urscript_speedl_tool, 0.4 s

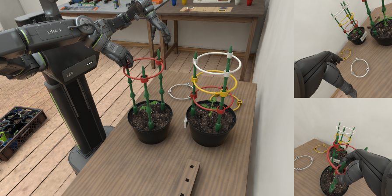R -123 362 693, 17 92 36, 88 2 -47, 24, tips 13 19 104, 20 55 105, 5 56 105, -8 35 50, -18 34 46. L 23 425 1048, 0 100 0, -77 0 63, 81, tips 13 10 103, 18 -89 104, 3 -90 105, -11 -90 102, -24 -88 86. Base. Camera 737, -7 62 78, 99 11 0

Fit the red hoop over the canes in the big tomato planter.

speedl(in_tool([-0.033, 0.002, 0.076, -0.01, 0.00, 0.00]), a=5) # right
rq_move(229) # right
set_thumb([0.000, 0.000, 0.000]) # right
set_index([0.000, 0.000, 0.000]) # right
set_middle([0.000, 0.000, 0.000]) # right
set_ring([0.000, 0.000, 0.000]) # right
set_little([0.000, 0.000, 0.000]) # right
speedl(in_tool([0.000, 0.000, 0.000, 0.00, 0.00, 0.00]), a=5) # left
rq_move(0) # left
set_thumb([0.000, 0.000, 0.000]) # left
set_index([0.000, 0.000, 0.000]) # left
set_middle([0.000, 0.000, 0.000]) # left
set_ring([0.000, 0.000, 0.000]) # left
set_little([0.000, 0.000, 0.000]) # left
set_base([0.000, 0.000, 0.000])
